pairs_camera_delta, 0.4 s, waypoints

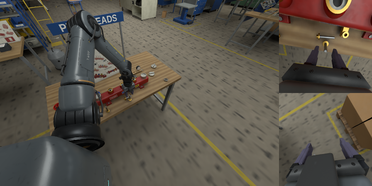R 239 650 437, 46 45 77, 26 76 -60, 94. L -88 10 862, -1 62 78, 83 -43 35, 44. Base. Head 75 52. Camera 1594, 0 -62 -78

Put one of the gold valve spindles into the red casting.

R: position x=+0 y=+0 z=+0 | L: position x=+0 y=+15 z=+18 grip=-18 | base forward=+0 left=+0 turn_left=+0.0 | head pan=-0.1 tilt=+0.0
